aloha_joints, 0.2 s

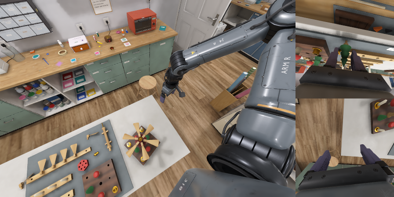R joints -30 128 9 126 -50 12 143, 370 -385 297, 0 0 -100, 0 100 0, 94. L joints -39 91 -46 110 31 -7 69, 242 470 60, 59 -16 -79, 26 96 0, 41. Torso joints 585. Base. Camera 208 -47 862, 37 -35 -86, -69 -72 0
[-0.680, 1.593, -0.794, 1.911, 0.543, -0.128, 1.201, 0.43, -0.532, 2.231, 0.160, 2.193, -0.873, 0.202, 2.502, 1.00, 0.585, 0.000, 0.000, 0.000]

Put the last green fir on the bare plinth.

[-0.677, 1.596, -0.792, 1.915, 0.532, -0.137, 1.202, 0.01, -0.532, 2.230, 0.160, 2.193, -0.873, 0.202, 2.502, 1.00, 0.585, 0.000, 0.000, 0.000]
